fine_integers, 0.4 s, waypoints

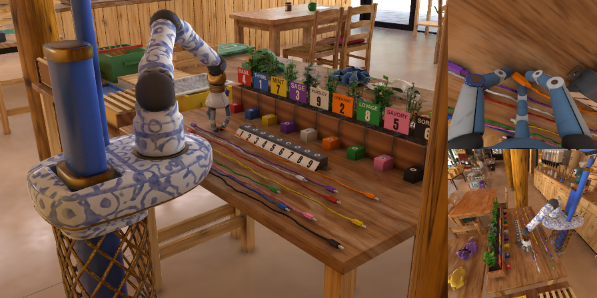R 491 351 836, 0 4 -100, 2 -100 -4, 23, tips 0 -29 147, 12 7 147, -13 7 147. Base. Camera -537 -1203 1505, 52 77 -38, 82 -57 -4
49126,35109,83622,-30998,-363,48,2262,0,-2933,14679,1245,681,14741,-1266,690,14739,0,0,0

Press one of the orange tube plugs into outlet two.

49056,35185,83407,-31034,-367,62,820,0,-3165,14727,687,497,14476,-655,509,14475,-11,-14,1
